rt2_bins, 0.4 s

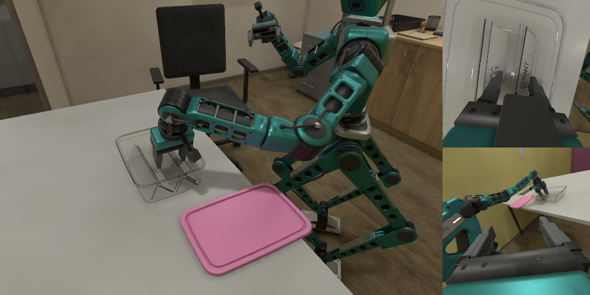R 363 -54 220, -18 97 -15, 97 16 -18, 94. L 496 511 34, 30 -28 -91, -69 -73 0, 58. Camera 161 1083 498, 26 -79 -55, -95 -31 -1

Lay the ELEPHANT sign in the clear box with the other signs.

0 128 128 128 128 128 128 0 128 128 124 128 128 128 57
